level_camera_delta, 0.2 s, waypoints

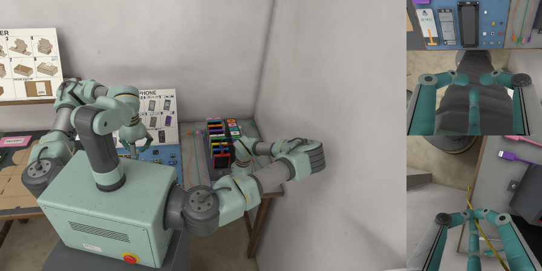R 173 943 745, 0 100 0, 17 0 99, 1, tips 0 -8 145, 7 4 145, -8 4 145. L -232 692 691, 0 100 0, 81 0 58, 22, tips 0 19 133, 16 -10 133, -16 -9 133. Base. Camera 1002, 1 66 75, 100 -2 0

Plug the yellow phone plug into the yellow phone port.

R498473487500500500499t500503499i496498498m505498498 L500500500500500500499i500500500m500500500 B500500500
